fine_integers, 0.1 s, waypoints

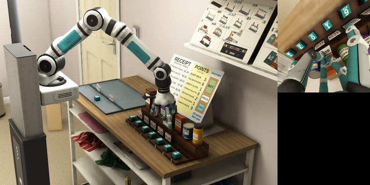R 498 -424 143, 11 1 -99, 99 -4 11, 2, tips 0 -6 145, 89 -29 145, 6 8 147, -7 8 148, -90 -29 145. Base. Camera -550 -1974 1003, 46 81 -36, 87 -50 0
49781,-42373,14341,22183,21222,1306,174,0,-639,14531,8870,-2883,14547,587,793,14705,-653,802,14794,-8976,-2886,14530,0,0,0

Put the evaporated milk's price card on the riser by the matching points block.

49771,-50927,10475,21754,21552,1214,0,-50,106,14083,8859,-2889,14554,-81,-27,14105,-149,189,14383,-8971,-2875,14537,-2,-44,0
